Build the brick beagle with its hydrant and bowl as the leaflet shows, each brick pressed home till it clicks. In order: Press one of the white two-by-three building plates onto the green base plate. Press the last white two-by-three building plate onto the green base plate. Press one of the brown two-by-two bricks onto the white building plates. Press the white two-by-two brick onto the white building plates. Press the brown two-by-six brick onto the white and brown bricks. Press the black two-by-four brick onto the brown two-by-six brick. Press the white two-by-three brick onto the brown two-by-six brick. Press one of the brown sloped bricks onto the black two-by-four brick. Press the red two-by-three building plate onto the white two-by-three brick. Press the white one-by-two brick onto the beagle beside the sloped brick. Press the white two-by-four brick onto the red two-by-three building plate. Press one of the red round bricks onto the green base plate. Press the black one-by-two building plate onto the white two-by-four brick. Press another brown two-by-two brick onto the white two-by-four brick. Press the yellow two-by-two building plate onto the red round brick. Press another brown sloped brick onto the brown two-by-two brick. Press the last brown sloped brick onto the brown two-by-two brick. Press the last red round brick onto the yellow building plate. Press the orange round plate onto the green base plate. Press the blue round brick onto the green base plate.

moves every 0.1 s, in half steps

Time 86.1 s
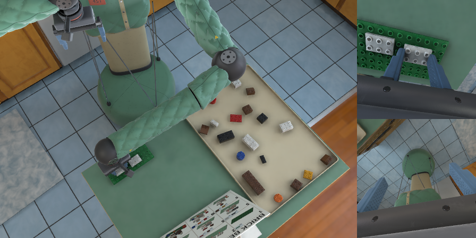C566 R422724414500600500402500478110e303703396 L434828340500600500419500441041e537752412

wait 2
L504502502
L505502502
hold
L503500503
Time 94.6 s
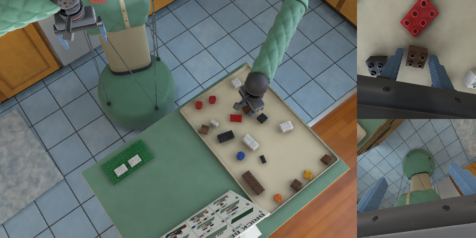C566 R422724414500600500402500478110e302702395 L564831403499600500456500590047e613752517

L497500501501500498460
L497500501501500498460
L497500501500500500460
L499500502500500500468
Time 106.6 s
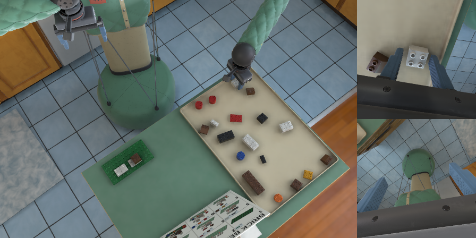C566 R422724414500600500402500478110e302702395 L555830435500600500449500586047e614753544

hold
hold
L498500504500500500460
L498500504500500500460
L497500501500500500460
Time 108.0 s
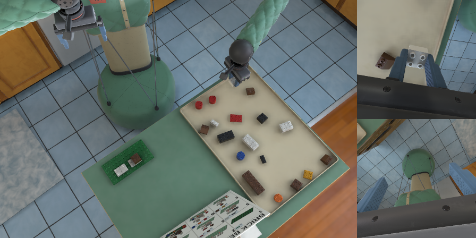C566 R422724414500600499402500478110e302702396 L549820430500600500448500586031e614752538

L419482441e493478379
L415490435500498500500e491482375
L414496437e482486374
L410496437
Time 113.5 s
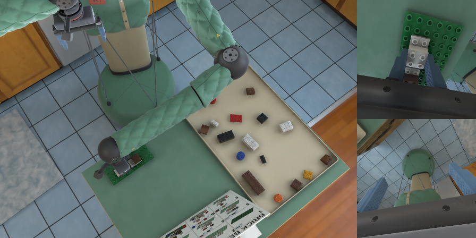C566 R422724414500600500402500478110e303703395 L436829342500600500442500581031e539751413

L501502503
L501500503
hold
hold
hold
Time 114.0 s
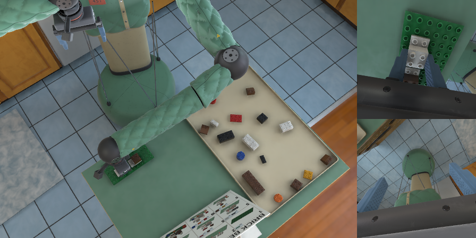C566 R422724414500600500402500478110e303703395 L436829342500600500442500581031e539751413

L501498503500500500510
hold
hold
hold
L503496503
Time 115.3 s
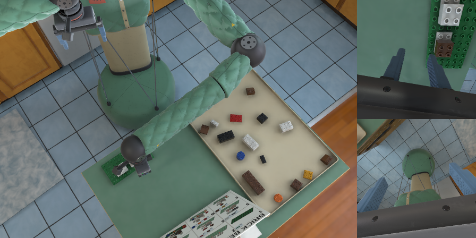C566 R422725414500600500402500478110e302702395 L460819339500600500463500593047e554746422

L606498489500540500500e547508532
L603498490500540500500e544502533
L604500488500542500500
L605500486500544500500
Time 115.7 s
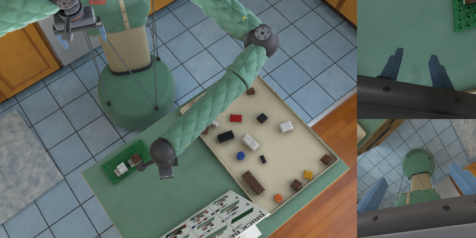C566 R422724414500600500402500478110e303703395 L483818336499600500493500600047e566747431

L602502487498544499500e533506528
L606502489498544499500e532506527
L606500489499544497500e528506526
L603502490501544498500e524508524
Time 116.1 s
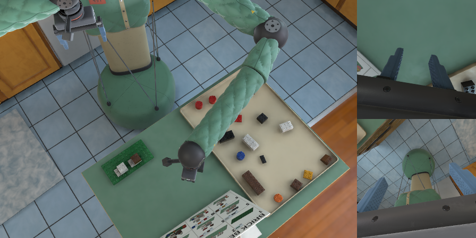C566 R422724414500600500402500478110e303702395 L506819333500600500526500597047e575748439

L602500487500544500500e520504520
L602500487500542500500
L602500487498542499500
L607498487498542499500
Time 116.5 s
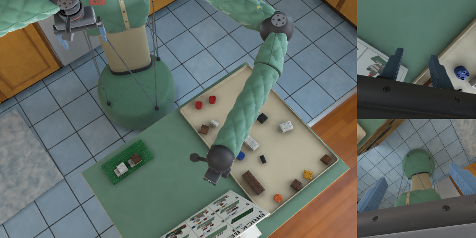C566 R422724414500600500402500478110e303703395 L529818330500600500556500583047e581748445

L602502489500538500500e507506508
L602502489500536500500e505504504
L595504488498534499500e502506501
L586510490499528497500
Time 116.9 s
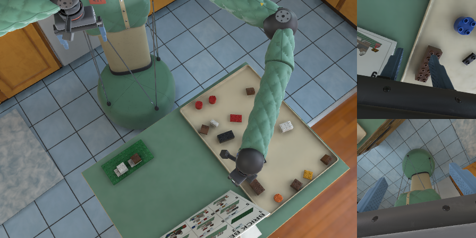C566 R422724414500600500402500478110e303702395 L549819328499600500574500567047e584749449

L569514492499516497500
L551518494500508500500
L528522497
L509522500
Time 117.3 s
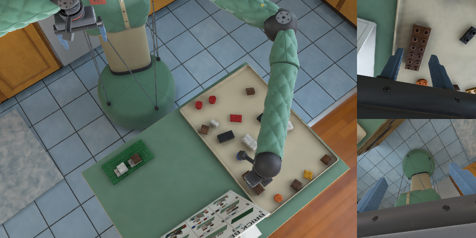C566 R422724414500600500402500478110e303702395 L563823326499600501582500558047e585752450

L499514502
hold
hold
hold
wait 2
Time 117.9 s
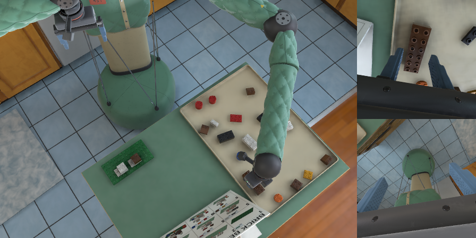C566 R422724414500600500402500478110e303702395 L563825326500600500581500558047e585753450

L496500500
L493500501
hold
hold
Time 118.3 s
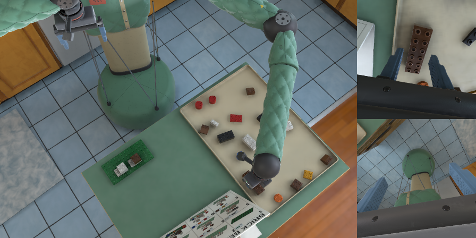C566 R422724414500600500402500478110e303702395 L562825326500600500581500558047e585753450

L499516502
L499532502
L499532502
L499520502498500499500e489504486
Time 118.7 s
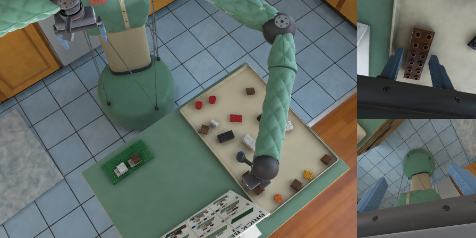C566 R422724414500600500402500478110e303702395 L563830326500600500581500558047e584755449

Le490502489
hold
L498500504
hold
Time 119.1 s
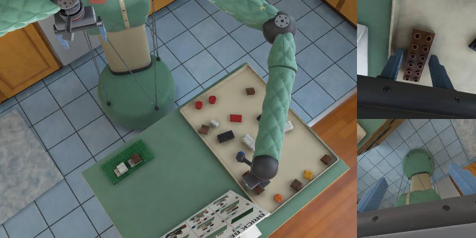C566 R422724414500600500402500478110e302702395 L563831326500600500581500558047e584755450

L497500501500500500460
L497498501500500500460
L499498502500500500460
L499498502500500500461
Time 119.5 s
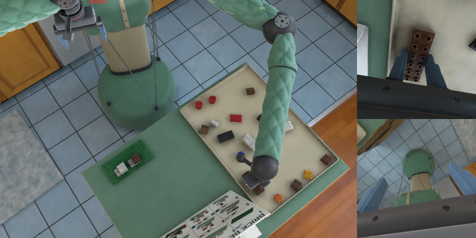C566 R422724414500600500402500478110e302702395 L563831326500600500581500558031e584755450

hold
hold
L498496504
L497476503
L489454504500498500500
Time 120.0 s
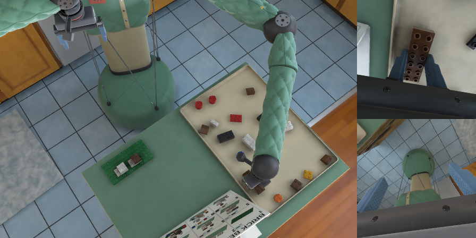C566 R422724414500600500402500478110e302702395 L563829326500600500581500558031e585754450

L464444508500490500500
Re502506496 L435450512500482500500e487476485
L409460516501472498500e483480479
L394474520501466498500e479488478
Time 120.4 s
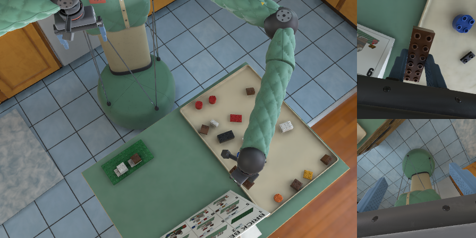C566 R422724414500600500402500478110e302701395 L547818328501600500571500571031e584749450

L390486520500462500500e478496475
L389492522501458503500e477498474
L389490522501456503500e471490467
L388498524502454501500
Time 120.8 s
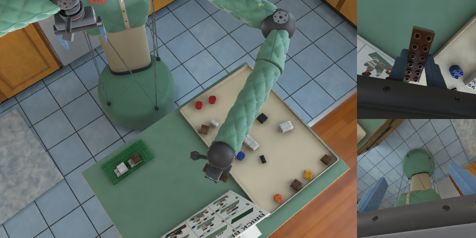C566 R422725414500600500402500478110e302702395 L524816333500600500545500589031e581747446

L388488520500452500500
L387492521500452500500e460496458
L389494522500454500500e459492460
L389492522500452500500
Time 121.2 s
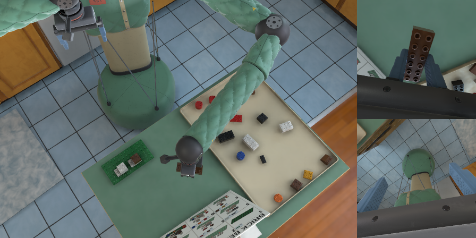C566 R422724414500600500402500478110e303702395 L499814337500600500510500599031e575745439

L391494523500452500500
L389492522500454500500e450498455
L387494521502454501500e444496453
L389492522502454501500e444496455
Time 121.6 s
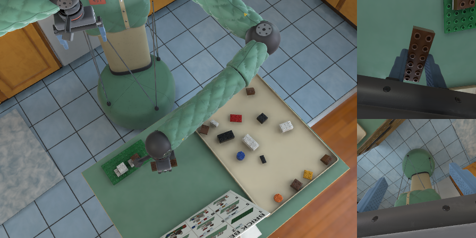C566 R422724414500600500402500478110e303702395 L475812341500600501476500597031e565743430

L389494522499456502500e438500452
L389494522499458502500e435500453
L394500520500464500500e433502454
L403510520500468500500e436510458
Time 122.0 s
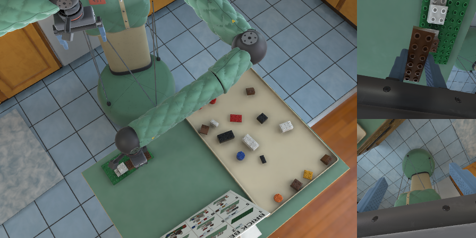C566 R422724414500600500402500478110e303702395 L452812344501600500449500586031e553742421

L426524517500478500500e450516469
L450536513499488502500e462524476
L477538507e476524485
L494528504
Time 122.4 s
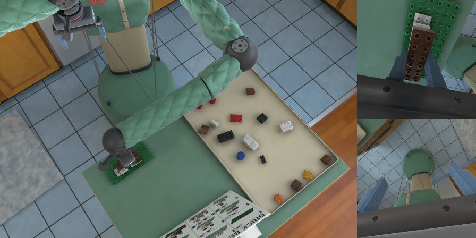C566 R422724414500600500402500478110e303702395 L442819346500600500442500581031e546745417

L501520503
L501512503
hold
L501502503
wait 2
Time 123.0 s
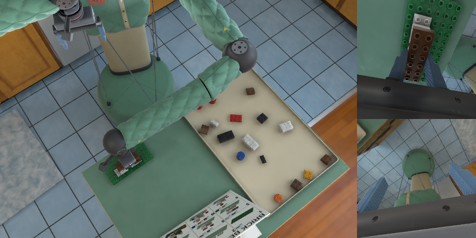C566 R422724414500600500402500478110e302702395 L442821346500600500442500581031e546746416

hold
hold
L504500502
L505500502
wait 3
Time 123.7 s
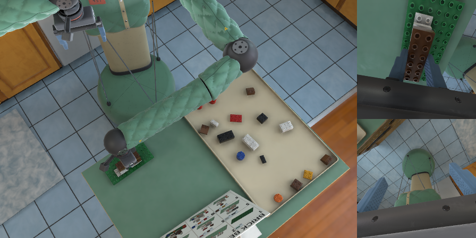C566 R422724414500600500402500478110e303702395 L443821346500600500442500581031e546746417

L501506503
L501510503
L499510502
L499506502
